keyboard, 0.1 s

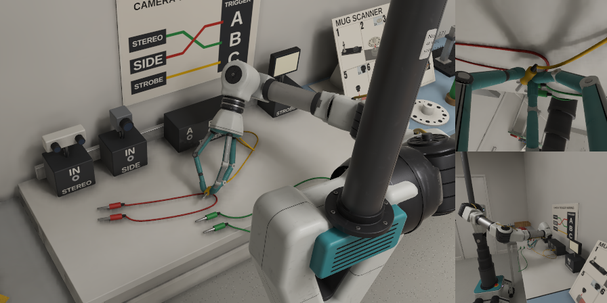R 23 962 996, -20 76 -62, 95 0 -31, 7, tips 0 -16 199, 4 6 197, -5 5 198. Camera 995, 4 64 77, 100 -7 0

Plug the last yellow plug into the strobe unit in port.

> d2 r1 w4 e2 l1 x7 thumb 0 1 -1 index -2 -1 -1 middle 2 -2 -2
